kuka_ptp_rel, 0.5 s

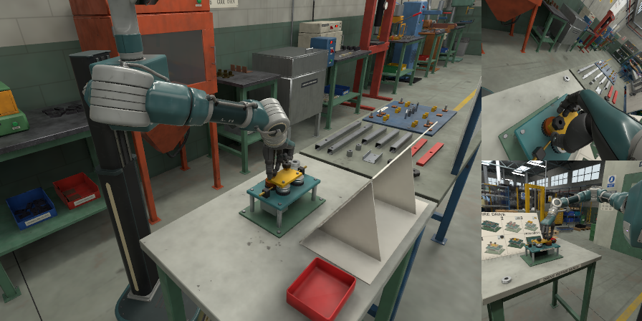R joints 112 50 -124 101 132 -46 -54, 505 -114 142, -2 0 -100, 14 99 -1, 37, tips 15 21 124, 24 73 125, 7 73 125, -10 41 64, -21 39 59. Torso joints 719. Base. Camera 585 -860 566, -20 86 -46, 98 21 -3

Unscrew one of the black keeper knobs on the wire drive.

PTP_REL {A1 17.09, A2 -6.83, A3 -21.99, A4 12.36, A5 -30.47, A6 22.82, A7 61.15}
GRIP(37.4)
SET_ring({ring_x 0.0, ring_y -1.0, ring_z 0.5})
